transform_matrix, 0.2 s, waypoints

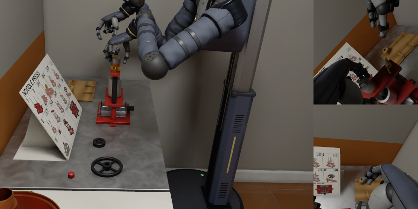R 509 -142 327, 16 42 -90, 91 -40 -3, 45, tips 15 16 125, 24 77 125, 6 77 125, -10 40 66, -22 39 59. L 455 -10 269, 4 -1 -100, -97 25 -4, 46, tips 15 -14 125, 24 -74 125, 6 -75 125, -10 -40 66, -21 -39 59. Base. Camera 456 1421 738, -12 -90 -42, -99 9 9
right matrix: 0.374 0.914 0.155 0.509 0.815 -0.404 0.415 -0.142 0.442 -0.029 -0.896 0.327; gripper: 0.045; thumb: 0.015 0.016 0.125; index: 0.024 0.077 0.125; middle: 0.006 0.077 0.125; ring: -0.010 0.040 0.066; little: -0.022 0.039 0.059
left matrix: -0.253 -0.967 0.038 0.455 -0.967 0.253 -0.008 -0.010 -0.002 -0.039 -0.999 0.269; gripper: 0.046; thumb: 0.015 -0.014 0.125; index: 0.024 -0.074 0.125; middle: 0.006 -0.075 0.125; ring: -0.010 -0.040 0.066; little: -0.021 -0.039 0.059
base: 0.000 0.000 0.000

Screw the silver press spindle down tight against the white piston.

right matrix: 0.375 0.914 0.157 0.509 0.814 -0.405 0.416 -0.142 0.444 -0.028 -0.896 0.326; gripper: 0.046; thumb: 0.014 0.016 0.124; ring: -0.010 0.040 0.065; little: -0.022 0.039 0.060
left matrix: -0.254 -0.967 0.003 0.455 -0.967 0.254 0.001 -0.010 -0.001 -0.002 -1.000 0.269; gripper: 0.037; thumb: 0.015 -0.018 0.125; index: 0.024 -0.069 0.125; middle: 0.006 -0.070 0.125; ring: -0.011 -0.040 0.066
